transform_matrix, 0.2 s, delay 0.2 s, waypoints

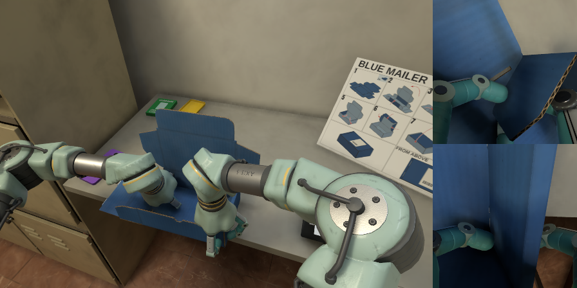R 460 -87 16, 2 -6 -100, -44 -89 4, 24, tips 0 -21 130, 19 15 132, -14 8 127. L 548 102 5, 45 10 -89, 89 7 45, 2, tips 0 6 132, 15 3 130, -5 -2 132. Base. Camera 136 -226 615, 71 29 -64, 34 -94 -5
right matrix: 0.896 -0.444 0.023 0.460 -0.442 -0.895 -0.061 -0.087 0.047 0.044 -0.998 0.016; gripper: 0.024; thumb: 0.000 -0.021 0.130; index: 0.019 0.015 0.132; middle: -0.014 0.008 0.127
left matrix: -0.105 0.889 0.446 0.548 0.993 0.069 0.096 0.102 0.055 0.453 -0.890 0.005; gripper: 0.002; thumb: 0.000 0.006 0.132; index: 0.015 0.003 0.130; middle: -0.005 -0.002 0.132
base: 0.000 0.000 0.000

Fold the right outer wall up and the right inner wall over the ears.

right matrix: 0.894 -0.448 -0.003 0.463 -0.443 -0.885 0.141 -0.093 -0.066 -0.125 -0.990 0.006; gripper: 0.009; thumb: 0.000 -0.011 0.125; index: 0.004 0.002 0.122; middle: -0.006 0.003 0.123
left matrix: -0.104 0.896 0.431 0.544 0.990 0.052 0.132 0.106 0.095 0.441 -0.893 -0.017; gripper: 0.013; thumb: 0.000 -0.013 0.116; index: -0.011 0.006 0.111; middle: 0.016 0.009 0.109
